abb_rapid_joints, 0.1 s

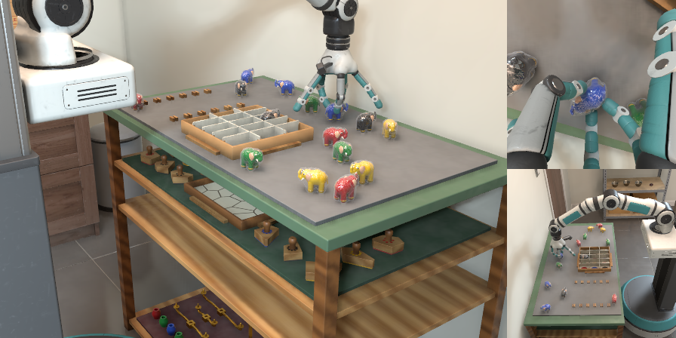R joints -1 65 56 0 58 -60, 766 9 50, 0 0 -100, 49 87 1, 31, tips 0 -23 147, 105 -34 136, 14 19 147, -14 19 147, -106 -35 135. Torso joints 679. Base. Camera -309 -1164 522, 53 76 -38, 82 -57 0
MoveAbsJ [-0.6,65.0,56.2,0.4,58.4,-60.5], vmax, fine, tool0;
g_MoveTo 30.7;
Set_thumb [0.0,-23.3,147.1];
Set_index [105.4,-34.2,135.7];
Set_middle [13.5,18.8,146.6];
Set_ring [-13.8,19.2,147.1];
Set_little [-105.7,-34.6,135.0];
Set_torso [678.9];
Set_base [0.0,0.0,0.0];

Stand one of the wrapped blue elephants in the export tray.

MoveAbsJ [-0.6,63.5,56.7,0.4,59.4,-60.5], vmax, fine, tool0;
g_MoveTo 15.8;
Set_thumb [0.0,-19.5,145.7];
Set_index [105.4,-34.2,134.7];
Set_middle [12.1,16.2,145.3];
Set_ring [-12.5,16.4,146.0];
Set_little [-103.5,-34.2,136.7];
